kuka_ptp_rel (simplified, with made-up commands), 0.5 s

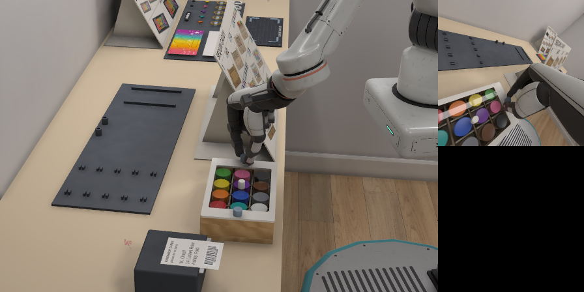R joints -38 27 106 -64 77 108, 547 202 84, 2 -4 -100, 40 -92 4, 4, tips 21 49 176, 23 84 178, 10 64 89, -14 61 80, -31 60 72. Torso joints 523. Base. Camera 801 1549 859, -13 -86 -49, -99 13 2

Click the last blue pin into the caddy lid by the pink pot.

PTP_REL {A1 -0.98, A2 -2.13, A3 -0.64, A4 1.09, A5 2.58, A6 -2.69}
GRIP(18.5)
SET_thumb({thumb_x -0.2, thumb_y -12.0, thumb_z 0.3})
SET_index({index_x -1.1, index_y 12.8, index_z 0.5})
SET_middle({middle_x 0.1, middle_y -1.1, middle_z 6.0})
SET_ring({ring_x 0.2, ring_y -2.6, ring_z 4.4})
SET_little({little_x -0.1, little_y -2.7, little_z 3.3})
